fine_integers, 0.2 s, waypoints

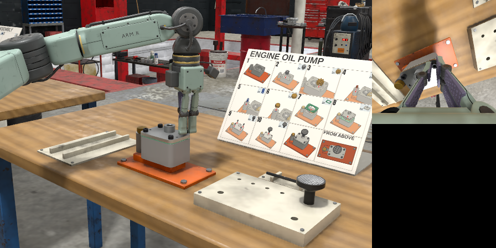R 763 223 119, 0 -1 -100, 3 -100 1, 10. Base. Camera 334 -716 420, 40 87 -28, 91 -41 1
76292,22265,11853,31328,514,-62,987,0,0,0

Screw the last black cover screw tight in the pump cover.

76292,22265,11853,31313,1060,-59,2531,-4,3,2
